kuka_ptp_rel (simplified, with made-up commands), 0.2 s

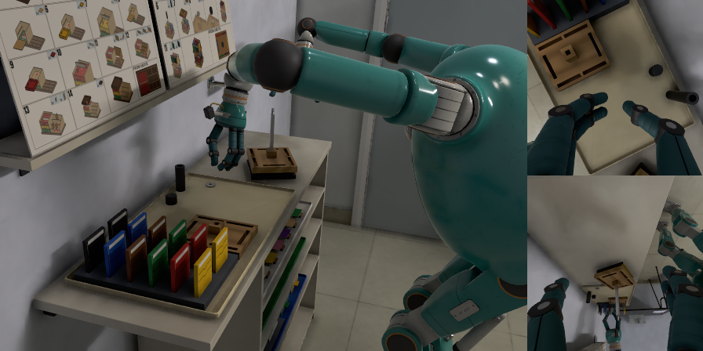R joints 101 60 -56 55 117 -95 -172, 619 -221 173, -14 55 -82, -97 -23 1, 126, tips 0 -75 146, 12 74 147, -12 74 147. L joints 122 75 -97 101 -90 87 36, 541 309 131, 7 28 -96, 96 -27 -1, 20, tips 0 19 146, 12 -18 147, -12 -18 147. Torso joints 385. Base. Camera -141 1273 611, 46 -79 -40, -86 -51 3

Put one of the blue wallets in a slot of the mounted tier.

R: PTP_REL {A1 0.17, A2 0.09, A3 0.04, A4 0.09, A5 0.01, A6 -0.07, A7 0.11}
L: PTP_REL {A1 -0.80, A2 7.70, A3 -1.32, A4 -3.54, A5 2.28, A6 -5.12, A7 -6.38}
L: GRIP(20.5)
SET_torso({t1 -1.0})
